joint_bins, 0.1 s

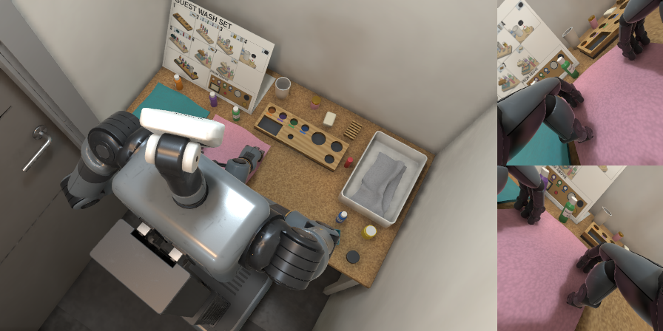R joints 26 13 -93 80 -15 -65 96, 360 104 19, 0 0 -100, 98 19 0, 54, tips 17 11 124, 27 81 125, 6 82 125, -16 81 121. L joints -31 26 -21 104 -6 -31 30, 348 279 19, 0 0 -100, -100 2 0, 54, tips 17 -12 124, 27 -82 125, 6 -82 125, -16 -82 121. Torso joints 854. Base. Camera -70 -226 1408, 29 22 -93, 60 -80 0

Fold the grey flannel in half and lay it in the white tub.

128 128 128 128 128 128 128 87 128 129 128 128 126 128 128 126 128 128 125 128 128 128 128 128 128 128 128 83 128 126 128 128 130 128 128 130 128 128 131 128 128 128 128 128
